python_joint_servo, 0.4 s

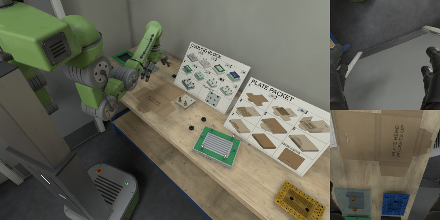R joints 2 -1 84 33 111 157 -54, 540 -211 184, -1 -1 -100, -96 27 0, 126, tips 19 -96 131, 18 95 133, -18 95 133, -18 -96 133. L joints 80 -3 -4 122 65 -154 -60, 134 489 -9, 0 0 -100, -70 71 0, 126, tips 18 74 147, 18 -74 147, -18 -74 147, -18 74 147. Torso joints 750. Base. Camera -305 -644 832, 64 28 -71, 41 -91 0
right.servo_j([0.027, -0.011, 1.467, 0.570, 1.943, 2.748, -0.950])
right.gripper.move(0.126)
right.move_thumb(0.019, -0.096, 0.131)
right.move_index(0.018, 0.095, 0.133)
right.move_middle(-0.018, 0.095, 0.133)
right.move_ring(-0.018, -0.096, 0.133)
left.servo_j([1.392, -0.057, -0.072, 2.135, 1.138, -2.688, -1.044])
left.gripper.move(0.126)
left.move_thumb(0.018, 0.074, 0.147)
left.move_index(0.018, -0.074, 0.147)
left.move_middle(-0.018, -0.074, 0.147)
left.move_ring(-0.018, 0.074, 0.147)
torso.move(0.750)
base.move(0.000, 0.000, 0.000)

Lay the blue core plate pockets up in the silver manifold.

right.servo_j([-0.175, 0.135, 1.398, 0.442, 2.078, 2.604, -0.582])
right.move_index(0.018, 0.097, 0.132)
right.move_middle(-0.018, 0.096, 0.132)
left.servo_j([1.393, -0.055, -0.077, 2.136, 1.136, -2.686, -1.046])
